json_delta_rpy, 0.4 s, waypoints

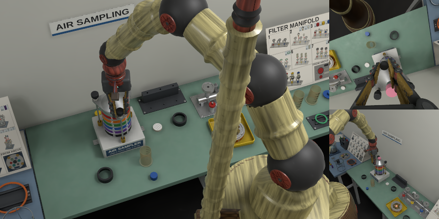R 481 456 258, 1 0 -100, -6 100 0, 26. Base. Camera -508 321 1500, 62 -1 -78, -2 -100 1

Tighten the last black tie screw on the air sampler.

{"arm": {"position": {"x": 1.2, "y": 0.1, "z": 0.1}, "rotation": {"roll": 0.3, "pitch": 0.4, "yaw": -52.9}, "grip": 0.14}}
